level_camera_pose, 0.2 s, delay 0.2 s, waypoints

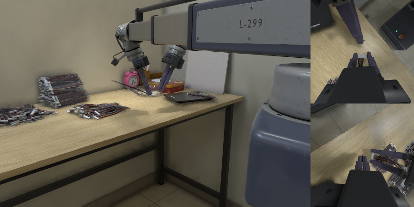R 24 195 1012, -40 90 -19, -90 -42 -11, 2. L -28 205 1002, 33 94 5, 15 0 -99, 29. Camera 1040, 0 25 97, 100 0 0
R506549503460590481410458489002 L493551500533594505515500401029

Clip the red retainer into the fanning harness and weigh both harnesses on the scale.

R498549501460589480411457487000 L493551500534594505515500401000
